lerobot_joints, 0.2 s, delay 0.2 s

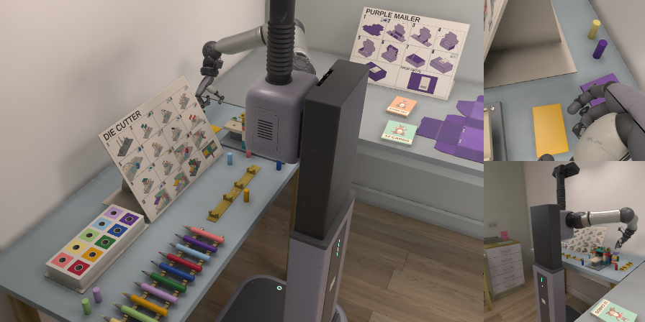R joints 110 69 50 90 -51 -69 -25, 412 -270 85, -60 11 -79, 64 66 -39, 34, tips 13 7 92, 13 72 93, 5 37 63, -8 34 55. Torso joints 764. Base. Camera -410 1082 1007, 37 -72 -59, -89 -46 0
{"j1.pos": 109.9, "j2.pos": 68.8, "j3.pos": 49.7, "j4.pos": 89.5, "j5.pos": -50.7, "j6.pos": -68.6, "j7.pos": -25.5, "grip.pos": 42, "thumb_x.pos": 12.9, "thumb_y.pos": 7.5, "thumb_z.pos": 92.5, "index_x.pos": 12.9, "index_y.pos": 71.7, "index_z.pos": 93.3, "middle_x.pos": 5.2, "middle_y.pos": 36.7, "middle_z.pos": 62.7, "ring_x.pos": -8.3, "ring_y.pos": 34.0, "ring_z.pos": 55.2, "t1.pos": 764.1, "forward.pos": 0.0, "left.pos": 0.0, "turn_left.pos": 0.0}

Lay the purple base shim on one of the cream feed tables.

{"j1.pos": 105.5, "j2.pos": 61.1, "j3.pos": 55.0, "j4.pos": 86.8, "j5.pos": -51.3, "j6.pos": -62.0, "j7.pos": -52.4, "grip.pos": 42, "thumb_x.pos": 12.7, "thumb_y.pos": 7.4, "thumb_z.pos": 92.1, "index_x.pos": 12.9, "index_y.pos": 71.8, "index_z.pos": 93.2, "middle_x.pos": 5.2, "middle_y.pos": 36.6, "middle_z.pos": 62.1, "ring_x.pos": -8.3, "ring_y.pos": 33.5, "ring_z.pos": 54.9, "t1.pos": 764.1, "forward.pos": 0.0, "left.pos": 0.0, "turn_left.pos": 0.0}
